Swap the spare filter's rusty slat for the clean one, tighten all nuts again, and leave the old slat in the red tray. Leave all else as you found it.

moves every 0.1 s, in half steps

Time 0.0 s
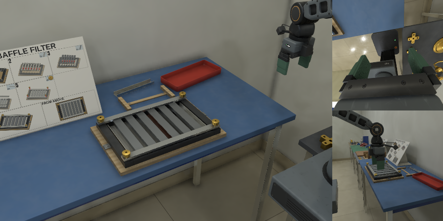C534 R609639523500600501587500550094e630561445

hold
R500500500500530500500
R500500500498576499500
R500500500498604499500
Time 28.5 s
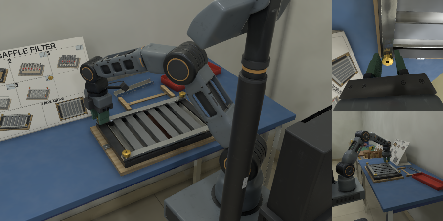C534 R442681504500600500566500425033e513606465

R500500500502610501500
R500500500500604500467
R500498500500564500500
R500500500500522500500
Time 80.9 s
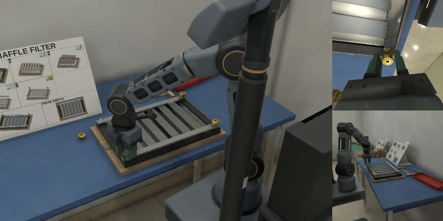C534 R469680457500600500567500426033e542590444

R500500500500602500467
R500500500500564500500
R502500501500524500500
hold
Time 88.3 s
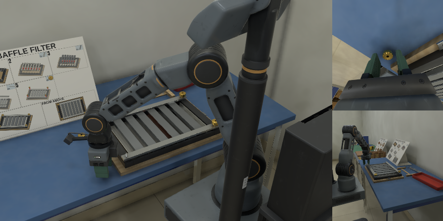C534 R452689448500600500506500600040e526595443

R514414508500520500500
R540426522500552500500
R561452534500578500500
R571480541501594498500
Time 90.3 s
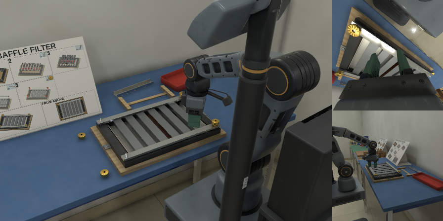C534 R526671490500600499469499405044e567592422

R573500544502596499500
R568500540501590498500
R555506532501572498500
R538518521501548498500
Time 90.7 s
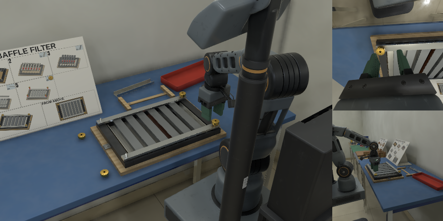C534 R541671498499600500417499444044e561592421

R520522512501526498500
R507516506
R501508502
hold
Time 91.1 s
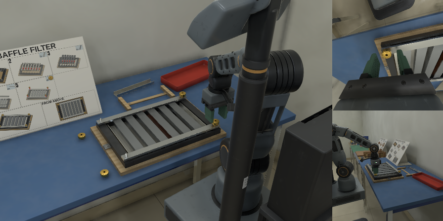C534 R543675500500600500411500454044e560591424

hold
R500500500
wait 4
R501516502500500500492
R503530505
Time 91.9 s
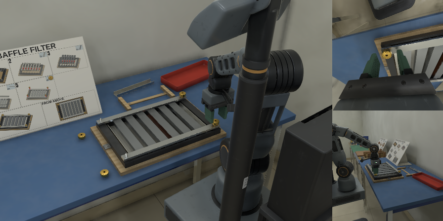C534 R543675500500600500411500454044e559591424

R503530505
R501524502500500500460
hold
R500504500
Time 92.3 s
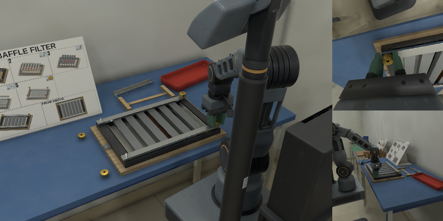C534 R544681501500600500411500454025e558590428

hold
R500502500500492500500
R500502500500454500500
R500502500500410500500
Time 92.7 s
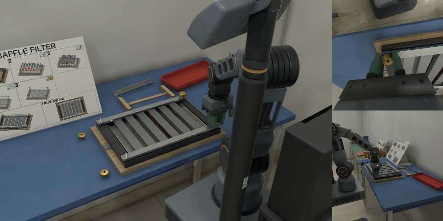C534 R544681501500600500414500448025e559590428

R500502500500390500500
R500502500499386502500
R500502500499386502500
R500502500499386502500
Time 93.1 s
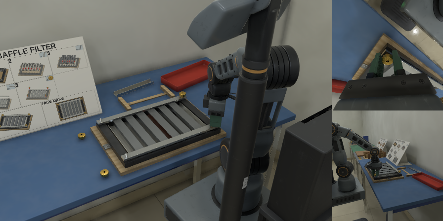C534 R544681501500600500478500402025e559590428

R500502500499384502500
R500502500499386502500
R500502500500386500500
R500502500500386500500
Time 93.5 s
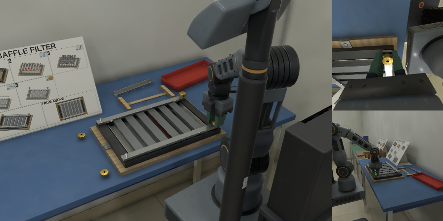C534 R544681501500600500560500420025e559590428

R500502500499386502500
R501502498499386502500
R501502498500384500500
R501502498500384500500
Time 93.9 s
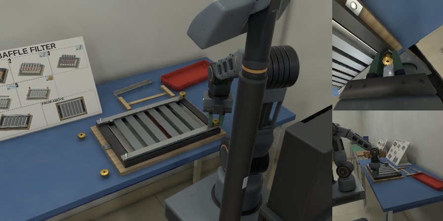C534 R544681501500600501600500504025e559590428

R501502498500386500500
R501502498498386499500
R502502499498386499500
R502502499499386502500
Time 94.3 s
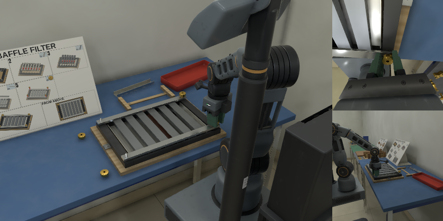C534 R543681501500600501571499571025e559590428

R502502499499386502500
R502502499498386499500
R502502501498384499500
R502502501500392500500
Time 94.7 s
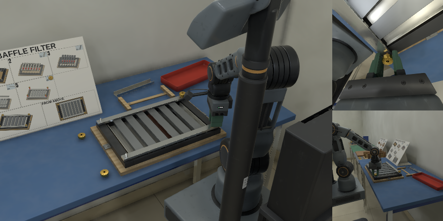C534 R543681501500600500482500598025e559590428

R502502501500434500500
R502502501500476500500
hold
hold
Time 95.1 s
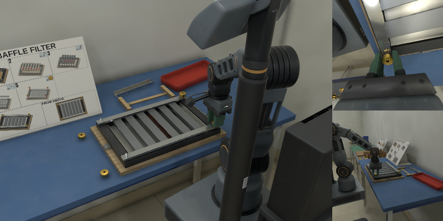C534 R543681501500600500454500589025e559590428

R502502501500500500510
R502502501500500500508
hold
hold
R500500500500508500500
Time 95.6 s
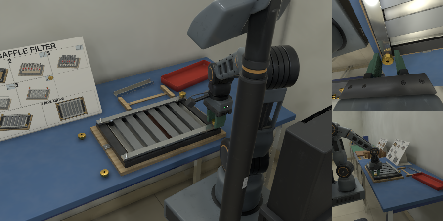C534 R544681501500600500454500589033e559590428

R500500500500548500500
R500500500500594500500
R500500500500614500500
R500500500501616498500
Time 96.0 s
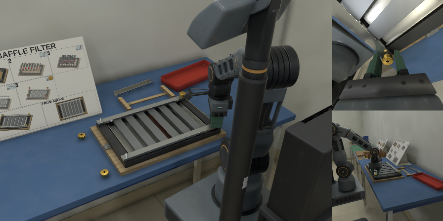C534 R544681501500600500500500600033e558590428

R500500500499618498500
R500500500500618500500
R500500500500618500500
R500500500500616500500
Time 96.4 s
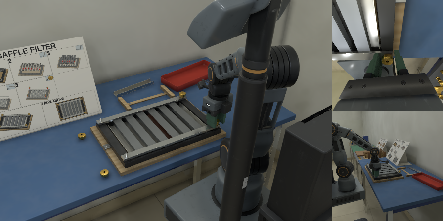C534 R544681501500600500578500563033e558590428

R499500502500616500500
R500500500500618500500
R500500500501618498500
R500500500501618498500
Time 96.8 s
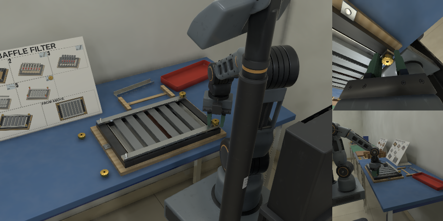C534 R544681501500600500598500479033e559590428

R500500500500618500500
R500500500500616500500
R500500500500616500500
R500500500500618500500
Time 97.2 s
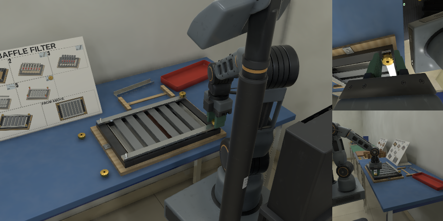C534 R544681501500600500536500407033e558590428

R500500500501618498500
R500500500501618498500
R500500500500616500500
R500500500500608500467
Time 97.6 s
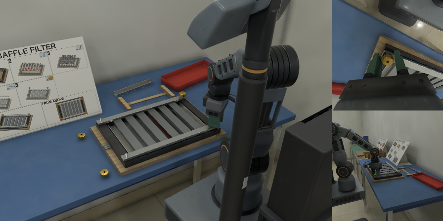C534 R544681501500600500450500414033e558590428

R500500500500568500500
R500500500500524500500
hold
hold
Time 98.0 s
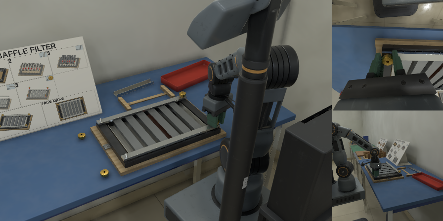C534 R544681501500600500426500433024e558590428

hold
R499500502500492500500
R499500502500454500500
R500500500500410500500
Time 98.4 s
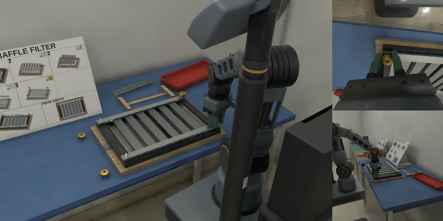C534 R543681501500600500437500423024e558590428

R502498501500392500500
R502498501500390500500
R502498501499388502500
R502500501499388502500
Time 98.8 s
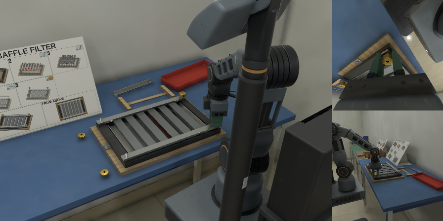C534 R543681501500600500515500401023e558590428

R502500501499388502500
R502498501500388500500
R502498501500390500500
R502498501499390502500
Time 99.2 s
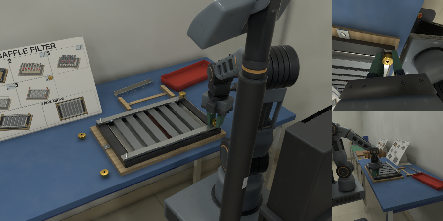C534 R543681501500600500584500445023e559590428

R502498501499388502500
R502500501500388500500
R502500501500388500500
R502500501499388502500
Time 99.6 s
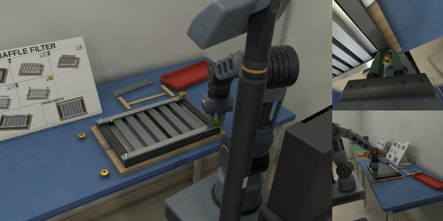C534 R544681501500600500596500526023e559590428

R500498500499388502500
R500498500499390502500
R500498500499388502500
R500500500499388502500
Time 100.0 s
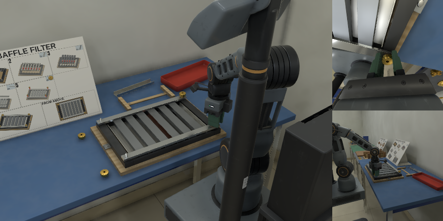C534 R544681501500600500544499590023e559590428

R500500500499388502500
R500498500499388502500
R500498500499388502500
R500498500498390501500
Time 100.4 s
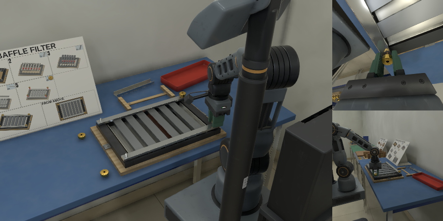C534 R544681501500600501462499592023e559590428

R500498500498390501500
R500500500500388500500
R500500500500388500500
R500500500500396500500
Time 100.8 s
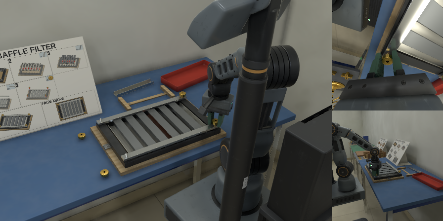C534 R544681501500600500406500533023e559590428

R500500500500434500500
hold
hold
hold
R500500500500500500510
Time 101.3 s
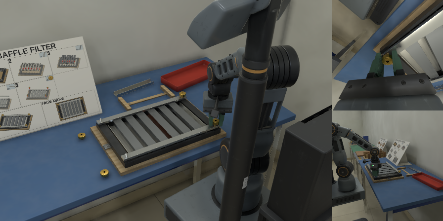C534 R544681501500600501400500505023e559590428

hold
hold
hold
hold
hold
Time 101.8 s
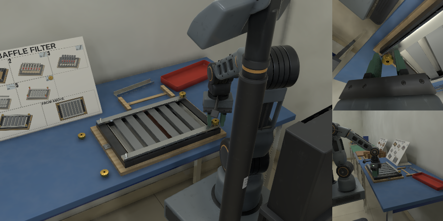C534 R544681501500600501400500505033e559590428

R500498500500526500500
R500498500500570500500
R500500500500600500500
R500500500500610500500
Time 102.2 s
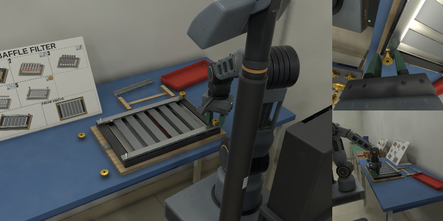C534 R544681501500600500412500548033e559590428

R500500500500612500500
R500500500500612500500
R500500500500612500500
R500500500498612499500
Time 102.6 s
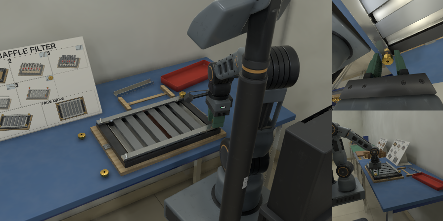C534 R544681501500600501478499597033e559590427

R500500500499612498500
R502500501501610498500
R500500500500610500500
R500500500500612500500
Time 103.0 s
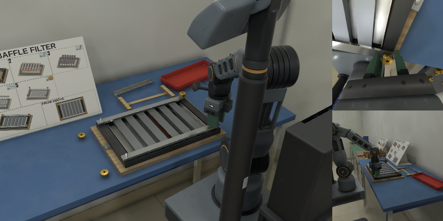C534 R544681501500600500566500575033e558590428

R500500500501612498500
R500500500501612498500
R500500500500612500500
R500500500500610500500
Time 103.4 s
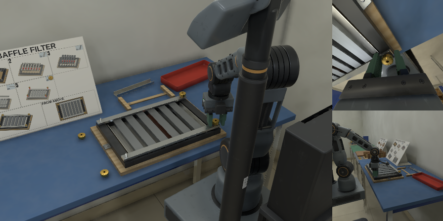C534 R544681501500600500600500500033e559590428

R500500500500610500500
R500500500500612500500
R500500500500612500500
R500500500501612498500
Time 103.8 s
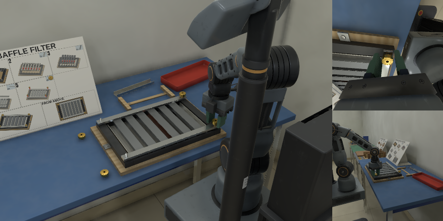C534 R544681501500600500566500425033e558590428

R500500500501612498500
R500500500500612500500
R500500500500610500500
R500500500500610500500
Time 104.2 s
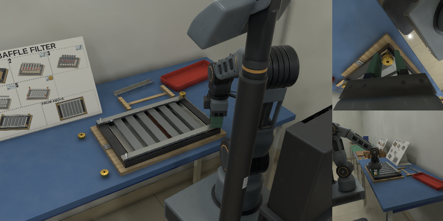C534 R544681501500600500499500400033e558590428

R500500500501612498500
R500500500501612498500
R500500500500586500467
R500500500500540500500
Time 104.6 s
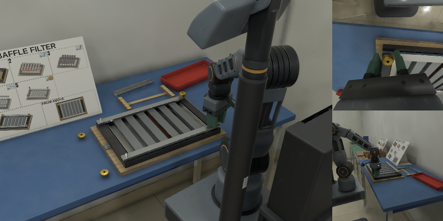C534 R544681501500600500427500432033e558590428

R500500500500510500500
hold
hold
hold
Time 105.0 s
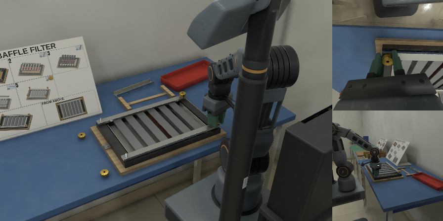C534 R544681501500600500426500433023e558590428

hold
hold
R499500502500476500500
R499500502500430500500
R499500502500398500500
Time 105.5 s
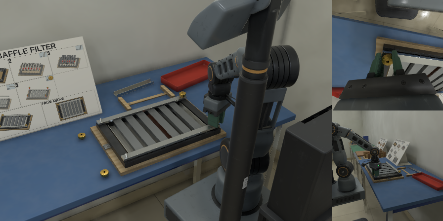C534 R544681501500600500437500423023e558590428

R500500500500390500500
R500500500499388502500
R500500500499388502500
R500500500499388502500
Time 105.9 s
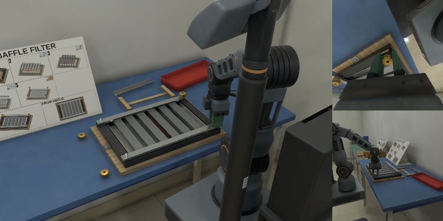C534 R544681501500600500525500403023e559590428

R500500500499388502500
R500500500499388502500
R500500500499388502500
R500500500499390502500
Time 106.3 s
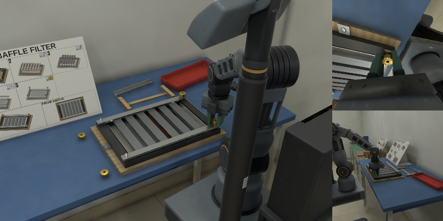C534 R544681501500600501584500446023e559590428

R500500500499390502500
R500500500500388500500
R500500500500388500500
R500500500498388501500
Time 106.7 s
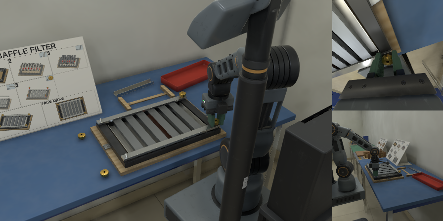C534 R543681501500600501593500536023e559590428

R502500501498388501500
R502500501499388502500
R502500501499388502500
R502500501499388502500
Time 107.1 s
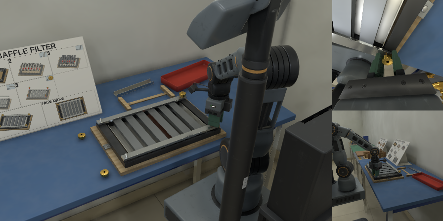C534 R543681501500600500534500594023e559590428

R502500501500388500500
R502500501499388502500
R502500501499390502500
R502500501500390500500
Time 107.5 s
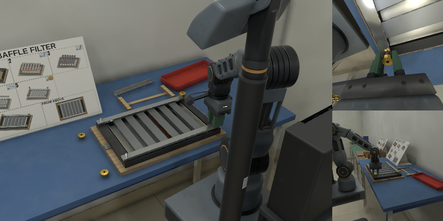C534 R543681501500600500453500588023e559590428

R502500501500388500500
R502500501500388500500
R502500501500388500500
R502500501500414500500
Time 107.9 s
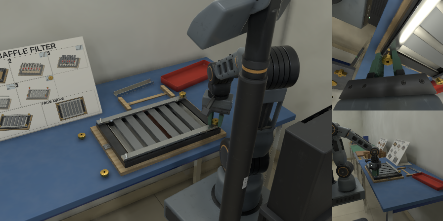C534 R544681501500600500403500523023e559590427

R501500502500458500500
hold
hold
R501500502500502500510
